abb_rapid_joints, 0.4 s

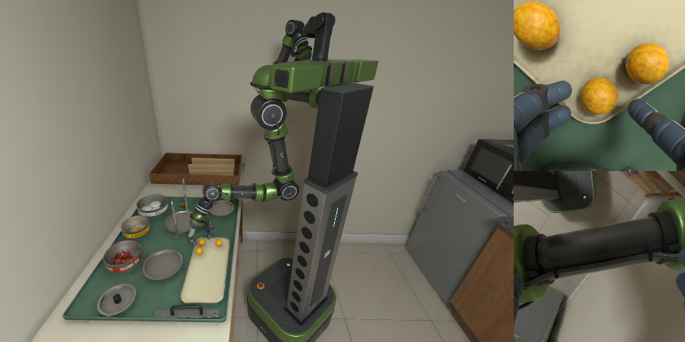R joints -5 80 125 -4 115 2, 276 -197 1513, 0 0 -100, 100 0 0, 126, tips 0 -75 146, 12 74 147, -12 74 147. L joints 63 -22 121 -21 -65 -145, 187 502 872, 1 0 -100, -7 100 0, 47, tips 0 33 146, 12 -31 147, -12 -31 147. Torso joints 699. Base. Camera -605 895 1697, 65 -59 -48, -66 -75 3
T_ROB_R: MoveAbsJ [-5.1,79.6,125.4,-3.6,114.9,2.4], vmax, fine, tool0;
T_ROB_R: g_MoveTo 126.1;
T_ROB_R: Set_thumb [0.0,-74.8,145.6];
T_ROB_R: Set_index [11.5,73.6,146.7];
T_ROB_R: Set_middle [-11.5,73.6,146.7];
T_ROB_L: MoveAbsJ [62.7,-22.3,121.2,-21.2,-64.8,-145.5], vmax, fine, tool0;
T_ROB_L: g_MoveTo 47.5;
T_ROB_L: Set_thumb [0.0,33.2,145.8];
T_ROB_L: Set_index [11.5,-31.3,146.9];
T_ROB_L: Set_middle [-11.5,-31.4,146.9];
Set_torso [699.0];
Set_base [0.0,0.0,0.0];

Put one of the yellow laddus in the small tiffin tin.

T_ROB_L: MoveAbsJ [62.6,-22.5,118.6,-21.7,-62.1,-144.3], vmax, fine, tool0;
T_ROB_L: g_MoveTo 48.4;
T_ROB_L: Set_thumb [0.0,33.0,145.7];
T_ROB_L: Set_index [11.5,-31.6,146.9];
T_ROB_L: Set_middle [-11.5,-31.5,146.8];
Set_base [0.0,-0.1,0.0];
